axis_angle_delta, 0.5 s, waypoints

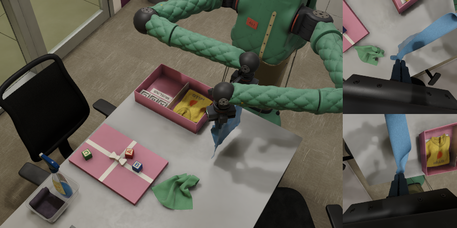R 581 122 1044, 0 -1 -100, 0 -100 1, 2. L 785 124 1049, -1 0 -100, -71 71 1, 2. Base. Camera 1670 474 2324, -51 -34 -79, -56 83 1

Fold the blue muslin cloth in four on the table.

right position: 0.2 0.3 -3.5; rotation: 0.80 0.60 0.02 0.5; gripper: 0.0
left position: 1.3 0.1 -1.5; rotation: -0.46 -0.89 0.05 0.6; gripper: 0.0
base: 0.0 0.0 0.0
